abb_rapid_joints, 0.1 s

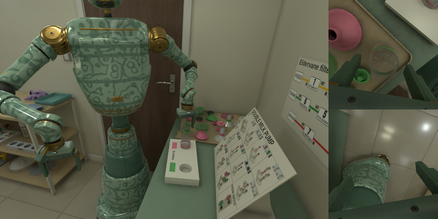R joints 37 46 -70 101 77 -91 80, 361 -242 864, 0 0 -100, 0 -100 0, 110. L joints -37 52 -1 125 64 -90 -125, 179 372 871, -1 0 -100, 0 -100 0, 76. Torso joints 464. Base. Camera 976 12 1366, -88 25 -40, 27 96 0
T_ROB_R: MoveAbsJ [37.4,46.5,-69.5,101.5,77.0,-91.0,80.0], vmax, fine, tool0;
T_ROB_R: g_MoveTo 110.0;
T_ROB_L: MoveAbsJ [-37.1,51.5,-1.4,125.0,64.2,-90.1,-124.8], vmax, fine, tool0;
T_ROB_L: g_MoveTo 76.3;
Set_torso [464.1];
Set_base [0.0,0.0,0.0];

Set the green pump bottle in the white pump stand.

T_ROB_R: MoveAbsJ [37.4,46.4,-69.5,101.4,77.0,-91.0,80.0], vmax, fine, tool0;
T_ROB_L: MoveAbsJ [-35.7,49.7,-3.4,121.7,61.6,-87.7,-127.3], vmax, fine, tool0;
Set_base [0.0,-0.1,0.0];
